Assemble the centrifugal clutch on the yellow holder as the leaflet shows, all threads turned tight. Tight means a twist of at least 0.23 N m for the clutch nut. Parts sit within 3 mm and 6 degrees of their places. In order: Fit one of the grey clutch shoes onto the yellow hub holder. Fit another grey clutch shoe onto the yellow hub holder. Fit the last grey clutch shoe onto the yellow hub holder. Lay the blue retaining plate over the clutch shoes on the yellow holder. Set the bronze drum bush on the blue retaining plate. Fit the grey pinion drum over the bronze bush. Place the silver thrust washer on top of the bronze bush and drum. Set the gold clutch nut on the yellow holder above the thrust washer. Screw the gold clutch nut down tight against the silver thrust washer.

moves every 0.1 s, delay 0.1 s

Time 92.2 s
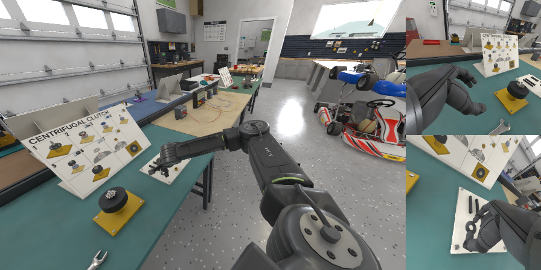C533 R449619355500600501436499577013t514521591i515555592m505538554r491535548l482535544e539560342 L393585261541567562583500444046t513490605i520432605m505431606r492467555l482467550e398554145

R456466450500483500500e461483500 Le500498501
R454467449500483500500e459484498
R455468449500483500500e457485495 Le499502500
R455469450499483500500e456485493
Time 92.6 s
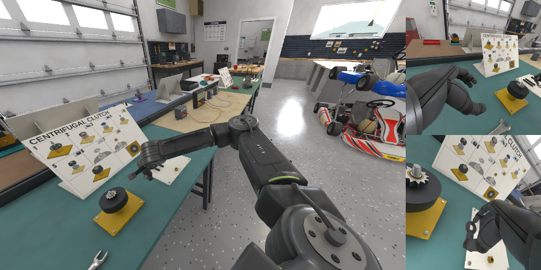C533 R437611341500600501425500566013t514521591i515555592m505538554r491535548l482535544e527556342 L393586261541567562583500444046t513490605i520432605m505431606r492467555l482467550e399554145

R458473453499484500500
R462478457500485500500
R469487464500487501500
R477496473500489501500
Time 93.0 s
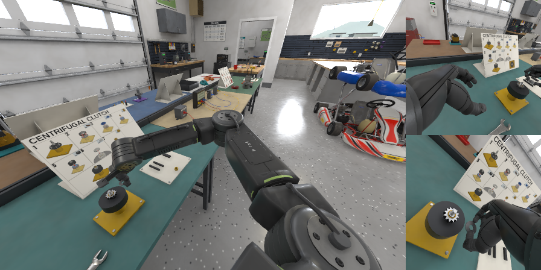C533 R422602326501600501414500550013t514521591i515555592m505538554r491535548l482535544e514551339 L393585261541567562583500444046t513490605i520432605m505431606r492467555l482467550e399554145

R486501483
hold
hold
hold
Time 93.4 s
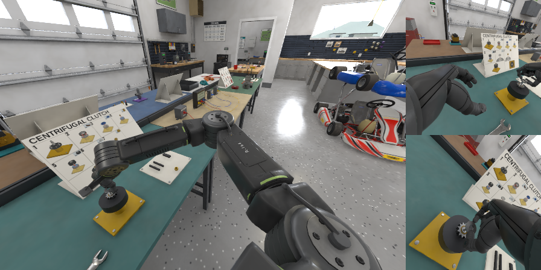C533 R419602322500600500411500545013t514521591i515555592m505538554r491535548l482535544e511552338 L393585261541567562583500444046t513490605i520432605m505431606r492467555l482467550e399554145

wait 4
R502499501
hold
hold
hold
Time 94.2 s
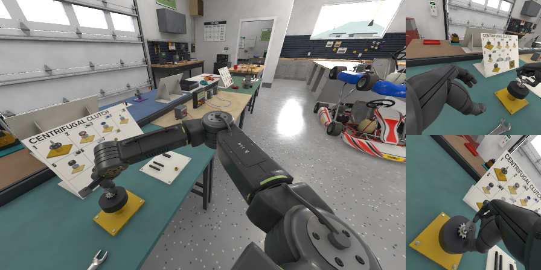C533 R419602322500600500411500545013t514521591i515555592m505538554r491535548l482535544e511552338 L393585261541567562583500444046t513490605i520432605m505431606r492467555l482467550e399554145

R501502501
R501504501499500500500
R501507501
R501507500
R501508500
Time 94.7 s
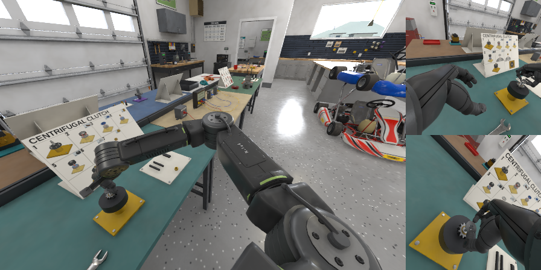C533 R418603322500600500411500545013t514521591i515555592m505538554r491535548l482535544e511553338 L393585261541567562583500444046t513490605i520432605m505431606r492467555l482467550e399554145

R501508500
R501508500
R502507500
R502505500
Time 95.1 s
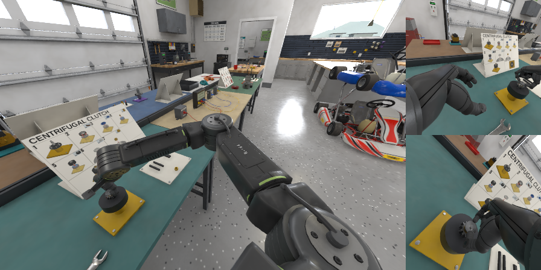C533 R418606322500600499411500545013t514521591i515555592m505538554r491535548l482535544e511555338 L393585261541567562583500444046t513490605i520432605m505431606r492467555l482467550e399554145

hold
hold
hold
hold
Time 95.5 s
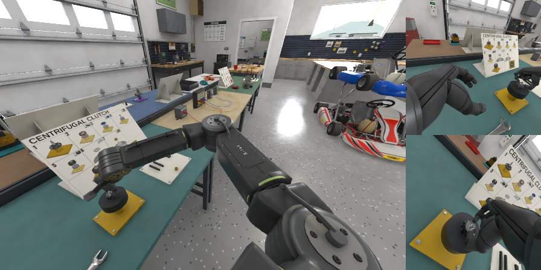C533 R419607322500600499411500545013t514521591i515555592m505538554r491535548l482535544e511555338 L393585261541567562583500444046t513490605i520432605m505431606r492467555l482467550e399554145

R501500500t499502499i500497499
Rt499500500i500499500
R501501500t500499500i500501500
R501499500t500498500i500502500
R502489500t500497500i500504500e498492499
R503476501t499493501i499508500m500499504r500500502l500500502e502486500
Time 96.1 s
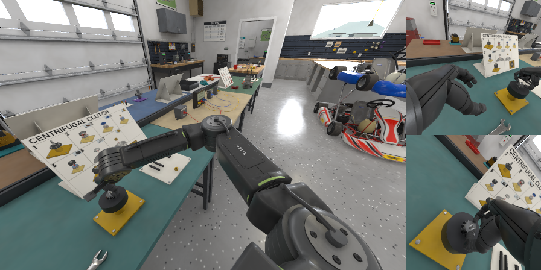C533 R418607322500600499411500545015t514520591i515557592m505538554r491535548l482535544e511555338 L393585261541567562583500444046t513490605i520432605m505431606r492467555l482467550e399554145

R509468508t499495500i499507499m500500505r500500503l500500503e510481502
R516466516i499504499m500500505r500499503
R522473522t500500499m500500504l501498503
R523481523m500499503r500500502l501498503
